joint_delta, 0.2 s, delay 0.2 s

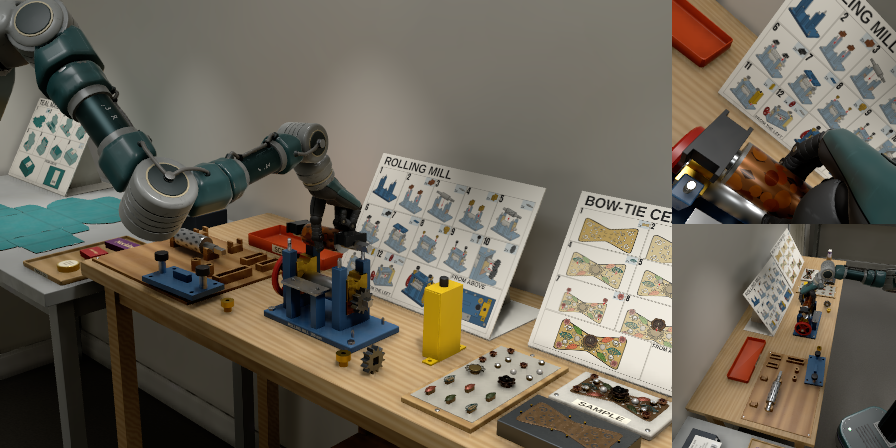R joints -36 38 51 103 46 -69 9, 262 -592 152, -11 7 -99, 80 -59 -13, 26, tips 16 26 124, 23 68 126, 6 67 126, -11 43 56, -22 41 51. Torso joints 893. Base. Camera -1206 -813 648, 95 13 -29, 14 -99 0

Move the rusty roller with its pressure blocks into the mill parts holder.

R536540462585471418610485t501520494i499488497m500491496r500500500l500500500 B500500500
